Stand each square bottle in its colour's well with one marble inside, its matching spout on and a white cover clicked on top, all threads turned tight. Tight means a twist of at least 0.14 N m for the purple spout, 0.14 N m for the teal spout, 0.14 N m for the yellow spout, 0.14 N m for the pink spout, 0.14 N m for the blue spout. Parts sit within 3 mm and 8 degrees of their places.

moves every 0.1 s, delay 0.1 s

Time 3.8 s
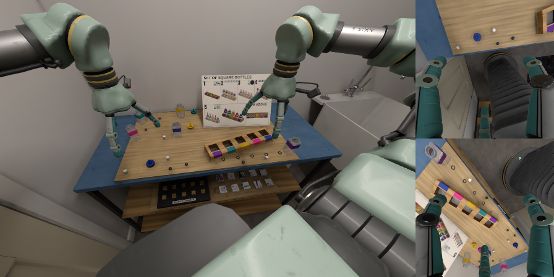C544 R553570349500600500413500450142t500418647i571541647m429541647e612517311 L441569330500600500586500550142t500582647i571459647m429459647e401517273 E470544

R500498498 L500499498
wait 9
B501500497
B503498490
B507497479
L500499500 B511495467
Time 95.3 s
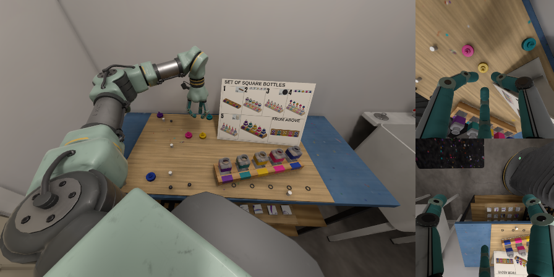C547 R631570240500600500416500554142t500418647i571541647m429541647e626516169 L487604389500600500520500598027t500522647i519489646m481489646e430550350 E532547

L429523541500493500500
L430524540500492501500
L430525540501492501500
L433528538501492501500
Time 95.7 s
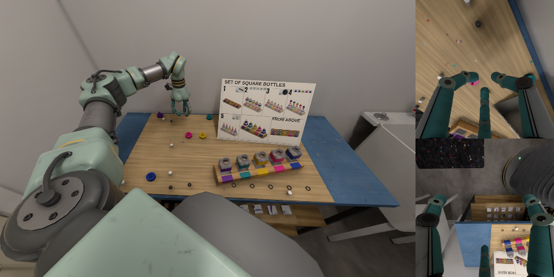C547 R631570240500600500416500554142t500418647i571541647m429541647e626516169 L463612403500600499511501599027t500522647i519489646m481489646e422554347 E532547

L438530535501492500500
L453533526501493500500
L469532517501495500500
L485524508
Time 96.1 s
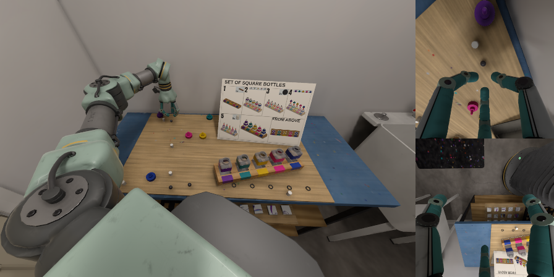C547 R631570240500600500416500554142t500418647i571541647m429541647e626516169 L447623413500600500503500600027t500522647i519489646m481489646e423558347 E532547

hold
hold
hold
hold
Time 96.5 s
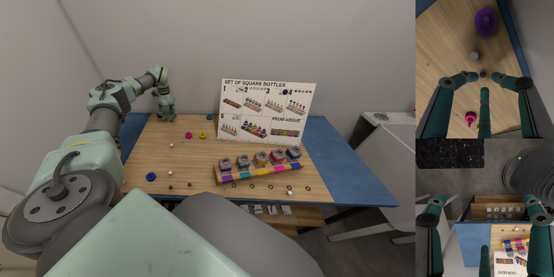C547 R631570240500600500416500554142t500418647i571541647m429541647e626516169 L445626414500600500502500600027t500522647i519489646m481489646e423560347 E532547

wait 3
L501498498
hold
L501498498
hold
hold
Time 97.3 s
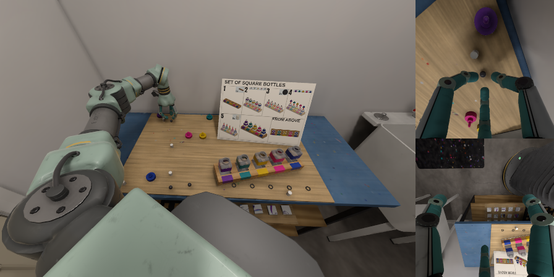C547 R631570240500600500416500554142t500418647i571541647m429541647e626516169 L446626414500600500502500600027t500522647i519489646m481489646e423560347 E532547

L499504497
L498510496
L498516495
L498517496
L499515497
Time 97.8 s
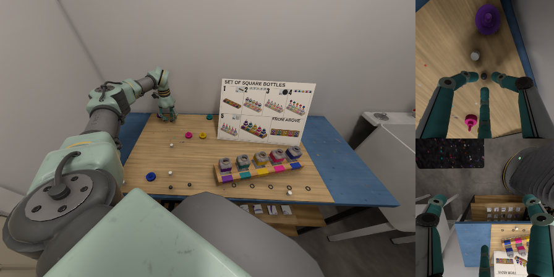C547 R631570240500600500416500554142t500418647i571541647m429541647e626516169 L445629413500600500502500600027t500522647i519489646m481489646e423561347 E532547

L500511499
hold
L500502499
hold
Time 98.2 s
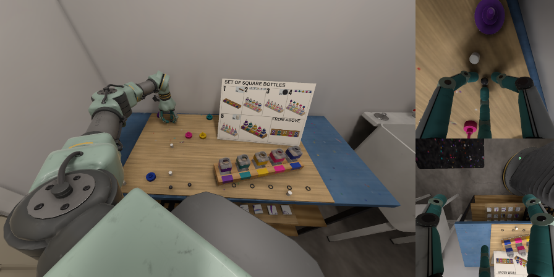C547 R631570240500600500416500554142t500418647i571541647m429541647e626516169 L445633413500600500502500600027t500522647i519489646m481489646e423563346 E532547

hold
hold
Lt500492500i494504500m506504500
Lt500498499i498501499m502501499
Lt500495498i493504497m507504497
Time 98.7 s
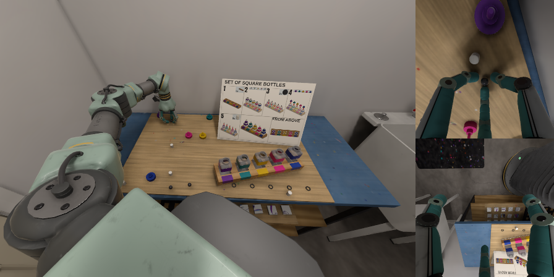C547 R631570240500600500416500554142t500418647i571541647m429541647e626516169 L445633413500600500502500600019t500518646i516491646m484491646e423563346 E532547

Lt500495500i496502500m504502500
Lt500497501i498501501m502501501
Lt500498501i499500502m501500502
Lt500499499i499501499m501501499
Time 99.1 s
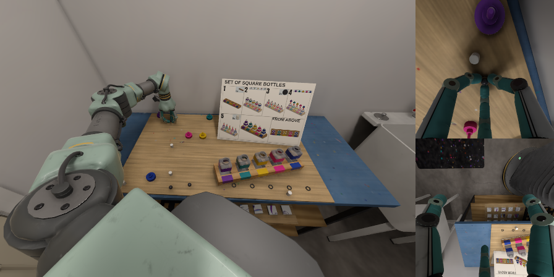C547 R631570240500600500416500554142t500418647i571541647m429541647e626516169 L445633413500600500502500600014t500515647i513492646m487492646e423563346 E532547

Lt500495497i494504496m506504496
Lt500491495i489506493m511507493
Li489506494m511506494
hold
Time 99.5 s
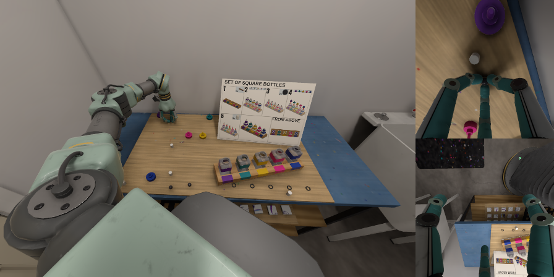C547 R631570240500600500416500554142t500418647i571541647m429541647e626516169 L445633413500600500502500600010t500513645i511494645m489494645e423563346 E532547

hold
L500493499
L500484499
L501472498
L502461498500502500500
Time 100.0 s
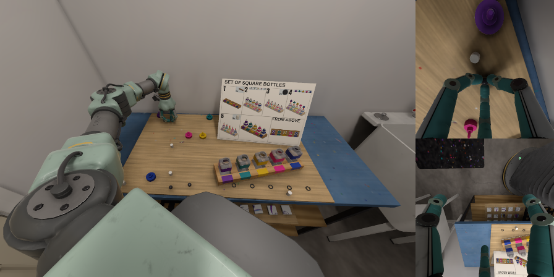C547 R631570240500600500416500554142t500418647i571541647m429541647e626516169 L445631413500600500502500600010t500513645i511494645m489494645e423563346 E532547

L512454492500503500500
L529451485500504500500
L547455475499504500500
L562463468499504500500
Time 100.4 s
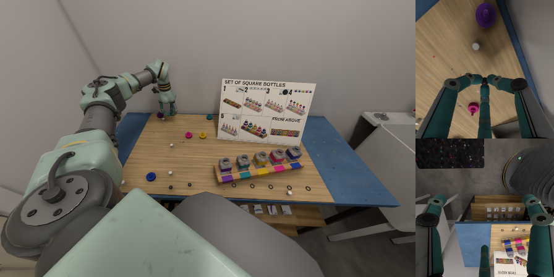C547 R631570240500600500416500554142t500418647i571541647m429541647e626516169 L450618411500600501505499600010t500513645i511494645m489494645e421557346 E532547

L570473463499504500500
L575480461
L576484461500503500500
L577486461
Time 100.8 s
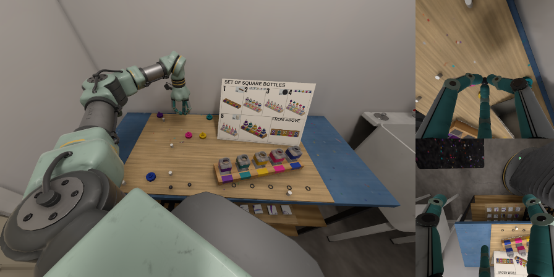C547 R631570240500600500416500554142t500418647i571541647m429541647e626516169 L474609399500600500509500600010t500513645i511494645m489494645e425553348 E532547

L577488462500502500500
L578489462500502500500
L578490462500502500500
L578490462500502500500
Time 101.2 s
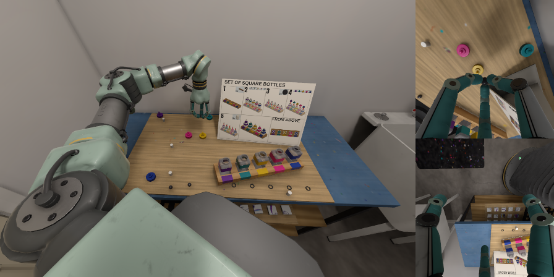C547 R631570240500600500416500554142t500418647i571541647m429541647e626516169 L498606387499600500511500599010t500513645i511494645m489494645e438552352 E532547

L578491463500502500500
L578491463499502499500
L579491464499503499500
L579491464
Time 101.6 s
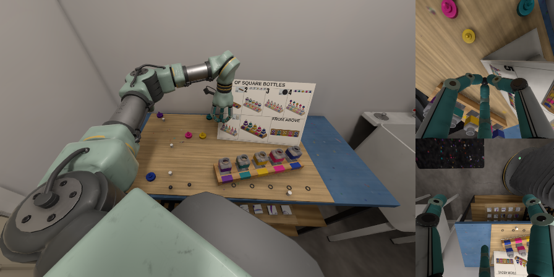C547 R631570240500600500416500554142t500418647i571541647m429541647e626516169 L523604376499600500514500599010t500513645i511494645m489494645e456551354 E532547

L579492464500502499500
L578492464500502499500
L577493465e577500484
L576492466500502500500
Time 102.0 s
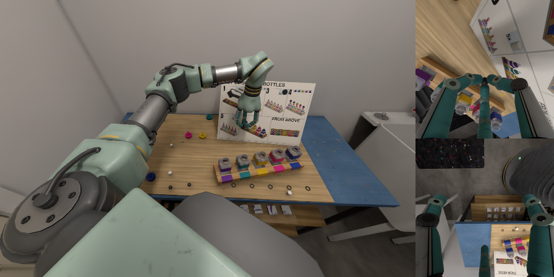C547 R631570239500600500416500554142t500418647i571541647m429541647e625516169 L544602367500600500516500599010t500513645i511494645m489494645e473550353 E532547

L571493468500502500500
L564494471
L548495478
L529496486501501499500
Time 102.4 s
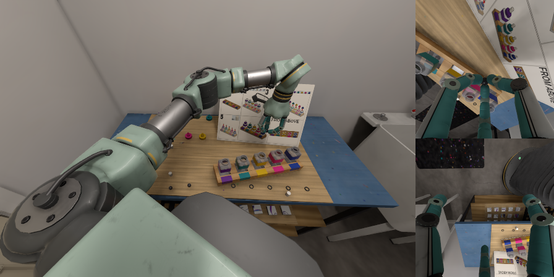C547 R631572240500600500416500554142t500418647i571541647m429541647e625517169 L568601357499600499518501598010t500513645i511494645m489494645e500549344 E532547

hold
hold
hold
hold
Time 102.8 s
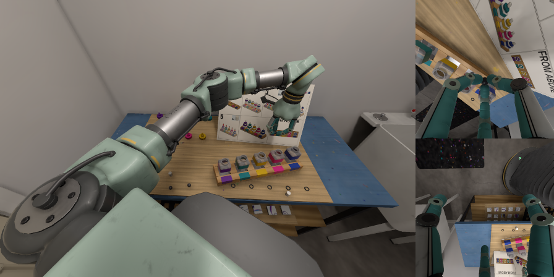C547 R631572240500600500416500554142t500418647i571541647m429541647e625517169 L572601355500600500518500598010t500513645i511494645m489494645e503549342 E532547

hold
hold
hold
L497499500
